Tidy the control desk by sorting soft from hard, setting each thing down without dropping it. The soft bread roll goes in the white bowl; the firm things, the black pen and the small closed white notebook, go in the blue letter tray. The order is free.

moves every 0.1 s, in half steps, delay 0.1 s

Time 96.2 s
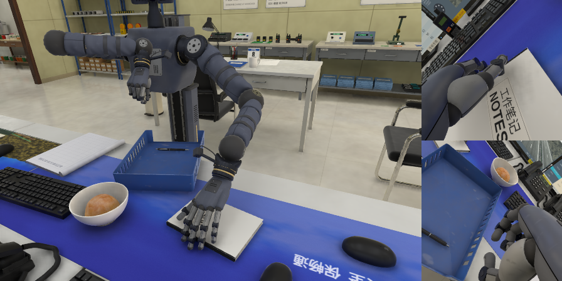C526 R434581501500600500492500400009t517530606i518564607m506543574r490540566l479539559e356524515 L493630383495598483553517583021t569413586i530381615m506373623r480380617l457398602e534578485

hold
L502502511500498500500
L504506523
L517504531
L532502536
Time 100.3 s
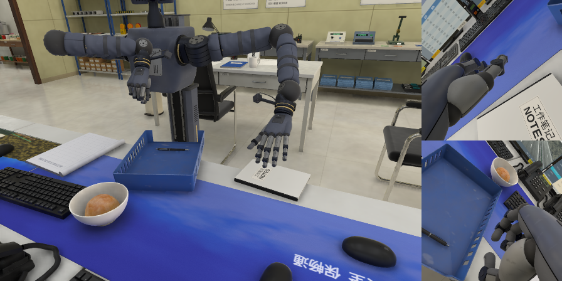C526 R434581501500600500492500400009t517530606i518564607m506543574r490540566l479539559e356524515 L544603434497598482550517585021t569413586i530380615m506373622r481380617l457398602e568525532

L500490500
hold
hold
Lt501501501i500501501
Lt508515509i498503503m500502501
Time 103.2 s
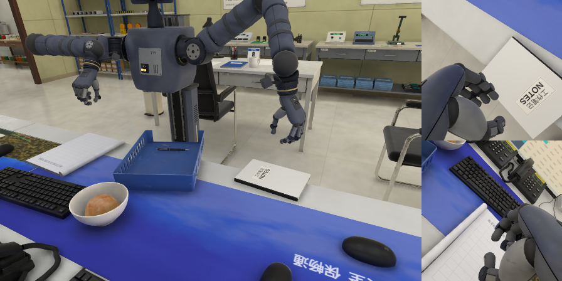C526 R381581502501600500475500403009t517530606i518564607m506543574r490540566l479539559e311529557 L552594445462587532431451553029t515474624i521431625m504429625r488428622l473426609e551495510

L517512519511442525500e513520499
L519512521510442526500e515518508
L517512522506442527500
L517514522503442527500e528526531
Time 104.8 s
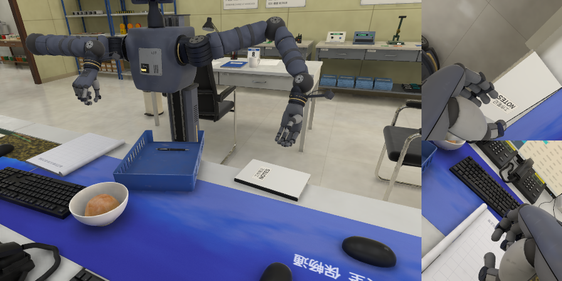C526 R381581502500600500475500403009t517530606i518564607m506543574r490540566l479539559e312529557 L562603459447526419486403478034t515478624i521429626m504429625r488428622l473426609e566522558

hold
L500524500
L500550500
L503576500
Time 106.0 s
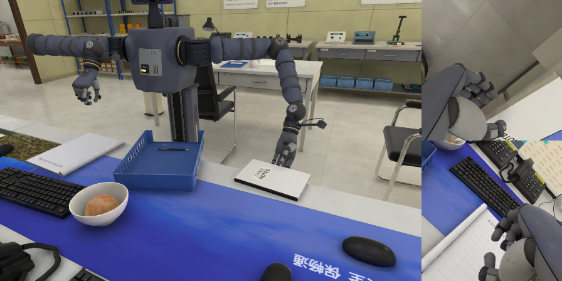C526 R381581502500600500475500403009t517530606i518564607m506543574r490540566l479539559e312529557 L558628452448526419486403478034t515478624i521429626m504429625r488428622l473426609e570540545

L483500472
L490498482
hold
hold
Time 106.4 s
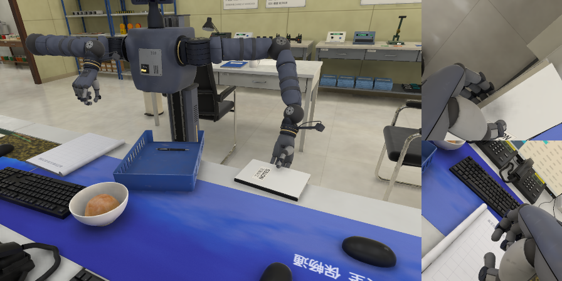C526 R381581502500600500475500403009t517530606i518564607m506543574r490540566l479539559e312529557 L555628447448526419486403478034t515478624i521429626m504429625r488428622l473426609e570539541

hold
hold
Lt500496500i500505500m500503500r500505500l500504500
Lt500495500i500506500m500504500l500505500
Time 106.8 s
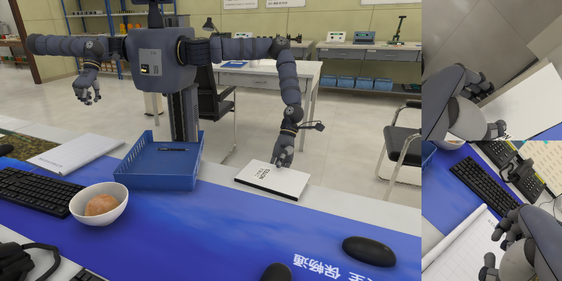C526 R381581502500600500475500403009t517530606i518564607m506543574r490540566l479539559e312529557 L555628447448526419486403478032t515477624i521430626m504430625r488429622l472427609e570539542

Li500506500m500504500r500506500l500505500
L500500500t500496500i500506500m500504500r500506500l500505500
Lt500496500i500506500m500504500r500506500l500505500
Li500506499m500504500r500506500l500505500
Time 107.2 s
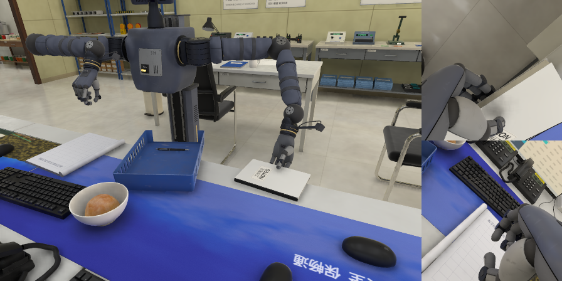C526 R381581502500600500475500403009t517530606i518564607m506543574r490540566l479539559e312529557 L555628447448526419486403478020t515471624i521438626m504435625r488437622l472434609e570539542

Lt500496500i500506499m500504500r500506500l500505500
Lt500496500i500505500m500504500r500506500l500505500
Lt500496500i500499500m500504500r500501500l500505500
Lt500501500i500498500m500504500l500505500
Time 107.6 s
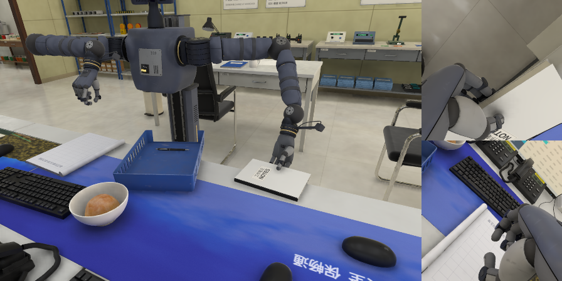C526 R381581502500600500475500403009t517530606i518564607m506543574r490540566l479539559e312529557 L555628447448526419486403478012t515468625i521443626m504440625r487442622l472439609e570539542

Lm500505500r500499499l501500500
Lm500505500
Lm500505500
Lt501487496i499506498m500502498r500501500l500501500
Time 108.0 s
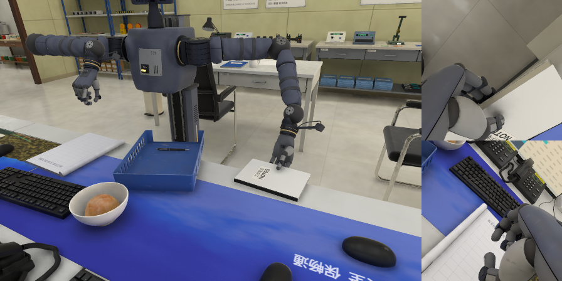C526 R381581502500600500475500403009t517530606i518564607m506543574r490540566l479539559e312529557 L555628447448526419486403478013t515470624i521441625m504444626r487441621l473440609e570539542

Lt503474490i499513495m500505496r500503499
Lt504466484i499517492m501509494r501504499l500502499
Lt504469486i499516493m501511495r501505498l501504499
hold
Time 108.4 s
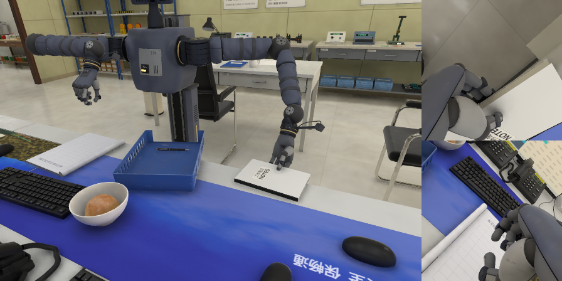C526 R381581502500600500475500403009t517530606i518564607m506543574r490540566l479539559e312529557 L555628447448526419486403478007t515465623i520443624m504443625r488442621l473440609e570539542

hold
hold
L500482500
L500460500
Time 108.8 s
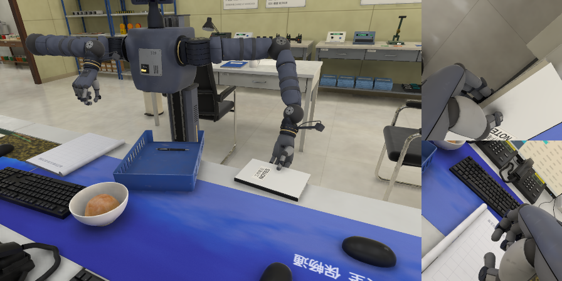C526 R381581502500600500475500403009t517530606i518564607m506543574r490540566l479539559e312529557 L555626447448526419486403479007t515465623i520443624m504444625r488443621l473441609e570538542

L497440497
L492424491
L488406487
L482394486499504501500t502470486i501517493m500509496r499500500l499500500
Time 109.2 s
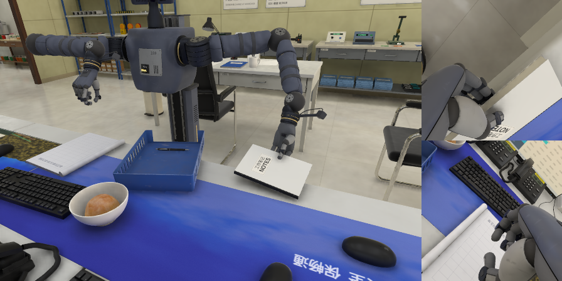C526 R381581502500600500475500403009t517530606i518564607m506543574r490540566l479539559e312529557 L554611445448527419486404477006t517465624i519443624m504445625r488446620l473443609e569528544

L462398491500510500500
L442412496501516499500
L419438500501524499500t501469486i497515494l500501500
L402462505501530499500
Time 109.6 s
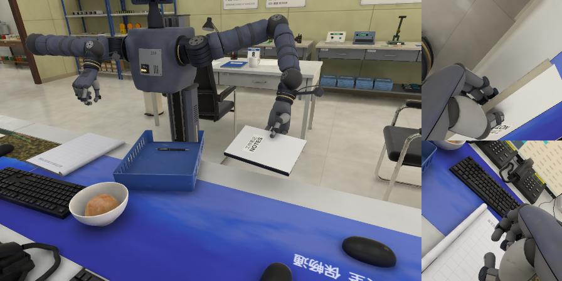C526 R381581502500600500475500403009t517530606i518564607m506543574r490540566l479539559e312529557 L542592445439529426482404478006t517465624i523444624m504444625r487444620l473443609e566517546

L396480510503534497500
L395488511503536497500e501498472
L393492510502536496500i498517492r501502500l500501500e503504468
L393492510502534496500
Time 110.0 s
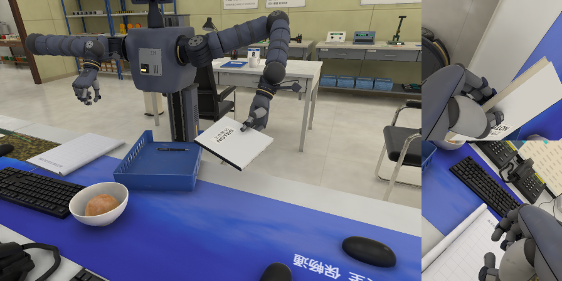C526 R381581502500600500475500403009t517530606i518564607m506543574r490540566l479539559e312528557 L518589447423533445474405481006t516465624i521443625m504444625r487445620l473444609e566515540

L392494511502534496500
L392492511502534496500
L392492511502534496500t501470485
L392492511503534494500
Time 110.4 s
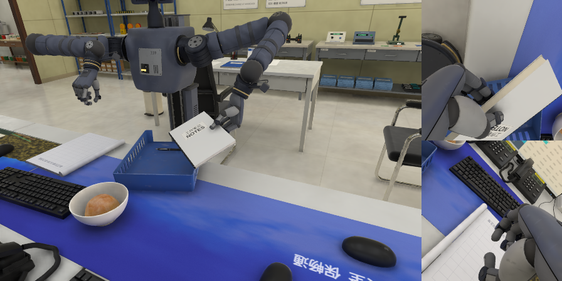C526 R381581502500600500475500403009t517530606i518564607m506543574r490540566l479539559e312529557 L494588451413537466466407487006t516465624i519443624m504445625r488446621l473445609e566517528

L392494511503534494500
L390494513502536496500
L389492511500536497500
L392494511500534497500t500470486m501508496
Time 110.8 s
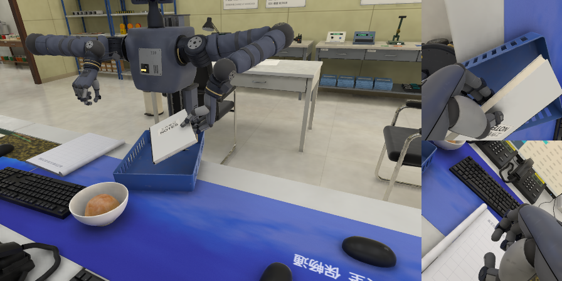C526 R381581502500600500475500403009t517530606i518564607m506543574r490540566l479539559e312529557 L471587454409541491459409496006t516464624i519443624m504445625r488446621l473445609e563529509

L402508510500530497500
L417522507499524496500
L452536503499514499500
L484540503
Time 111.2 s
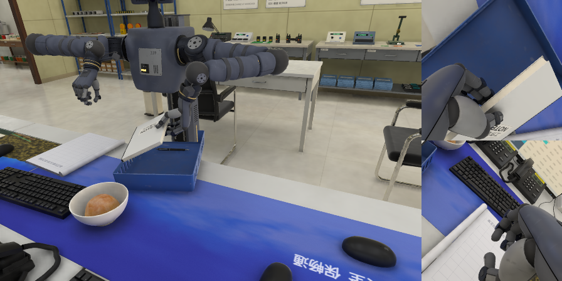C526 R381581502500600500475500403009t517530606i518564607m506543574r490540566l479539559e312529557 L453592456410544507456410503006t515464624i519443624m504444625r488445621l473445609e555546494

L501526504
L503508503
hold
hold
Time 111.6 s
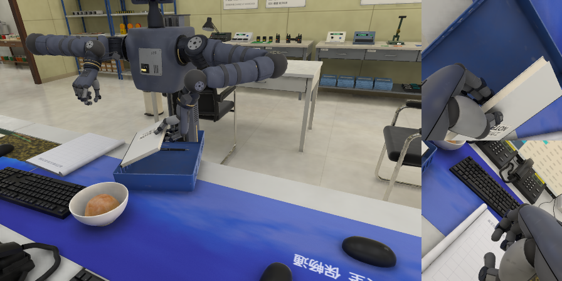C526 R381581502500600500475500403009t517530606i518564607m506543574r490540566l479539559e312529557 L454595457410543507457410504006t515465624i519443624m504444625r488445621l473445609e555547494

L503524500
L507552499
L506568500
L503568500500500500500
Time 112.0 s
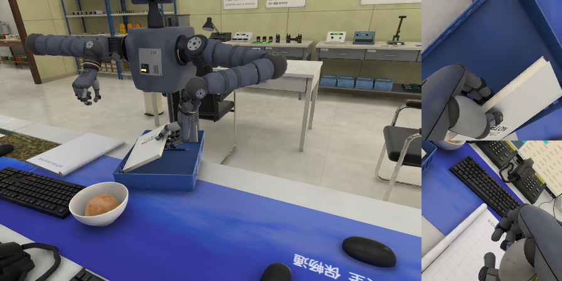C526 R381581502500600500475500403009t517530606i518564607m506543574r490540566l479539559e312529557 L454605456410543507457410504006t515465624i519443624m504444625r488445621l473445609e555548494

L500554500
L500536500e495506494
L500518500
hold
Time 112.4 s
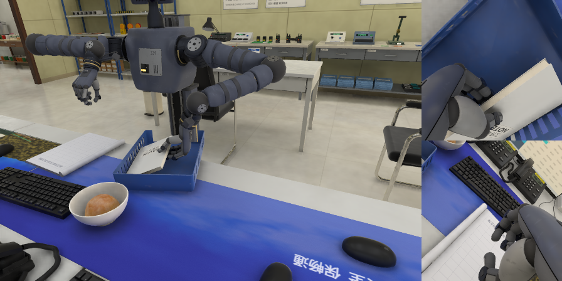C526 R381581502500600500475500403009t517530606i518564607m506543574r490540566l479539559e312529557 L454613456410543507457410504006t514464624i519443624m504444625r488444621l473444609e554551493

hold
L499498501501500499500
hold
hold
L500502500499500496500t500478491i501514494m500507497
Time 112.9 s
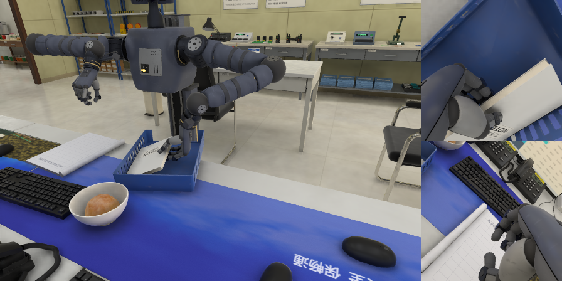C526 R381581502500600500475500403009t517530606i518564607m506543574r490540566l479539559e312529557 L454613456410544507456410504006t514464624i519443624m504444625r488444621l473444609e554551493

L503504500500500492500t500492497i501505498m500502499r500501500
L503508500499500487500t500501500i500499500m500499500r500499500l500499500
L504510499499498484500t500501500i499497500m500498500r500498500l500498500
L503512500501498483500t500502500i499496500m500496500r500497500l500498500
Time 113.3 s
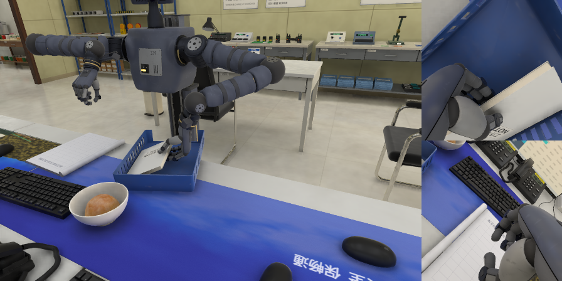C526 R381581502500600500475500403009t517530606i518564607m506543574r490540566l479539559e312529557 L455615456414550507450413504010t514467624i519443624m504443625r488443622l472442609e552552491

L500514500501500483500t501503500i499496500m500496500r500496500l500498500
L499514501498500483500t501511500i500487501m500488500r500488500l500488499
L499514501498500483500t502518500i501484501m500487500r500483500l501479499
L501508501499500484500t501513500i502488501m500487500l501480498
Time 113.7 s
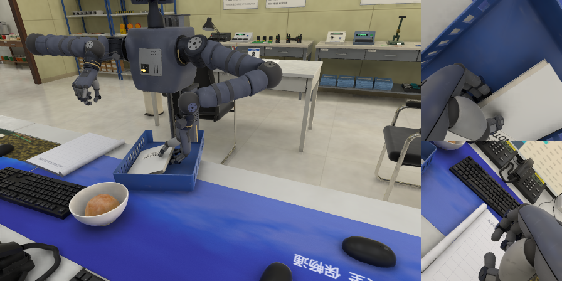C526 R381581502500600500475500403009t517530606i518564607m506543574r490540566l479539559e312529557 L455618456420560506440420505027t514475624i519433625m504434625r488434622l472432609e549556488

L506504500499500484500t500505500l501487498
L507500499498500483500l501493499
L510500499498500483500i501499500m500497500l500502501
L510500499499500484500m500497500l499506501
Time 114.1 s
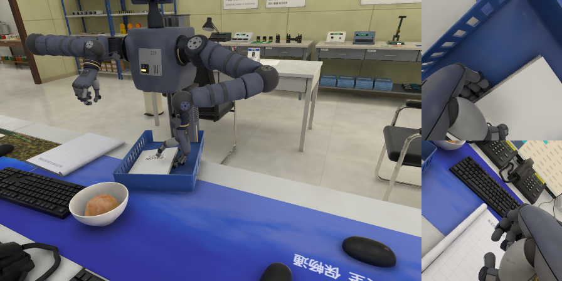C526 R381581502500600500475500403009t517530606i518564607m506543574r490540566l479539559e312529557 L457620456429570505430428506044t515483624i520424626m504425625r488423622l473414608e546558486

L510500499499500484500
L511500501498500486500
L511500501499500487500m500501500
L513494499501500489500m500501500
